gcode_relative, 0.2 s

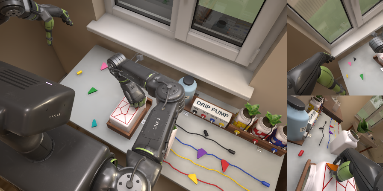R 423 -26 124, -2 -1 -100, -38 -92 1, 10, tips 15 28 125, 15 63 125, 6 44 71, -10 41 63, -21 39 56. L 411 290 422, 0 0 -100, -100 0 0, 96, tips 15 12 123, 21 -106 124, 4 -106 125, -13 -107 122, -28 -104 102. Base. Camera -13 -287 1032, 45 24 -86, 46 -89 0

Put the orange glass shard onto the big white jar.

T1 G91 G1 X0.0 Y0.0 Z0.0 A0.0 B0.0 C0.0 S14.8
T1 M100 (thumb) -0.4 -7.4 0.8
T1 M100 (index) -0.3 6.2 0.8
